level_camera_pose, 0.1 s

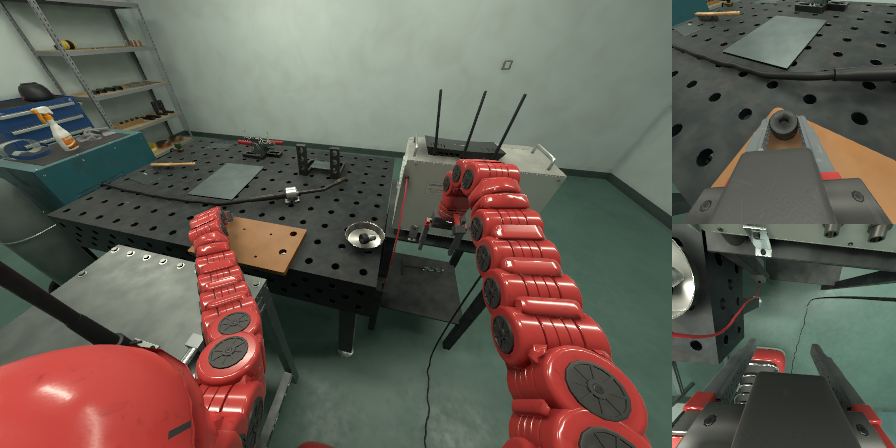R 315 524 488, 0 100 0, 97 0 -25, 80. L -460 584 725, -28 57 77, 94 0 34, 39. Camera 633, 0 65 76, 100 0 0
R579631372500600500597500475080 L385646431472557577594500534039

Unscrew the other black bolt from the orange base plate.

R578632373500600500597500475080 L386646431452557567581500558030
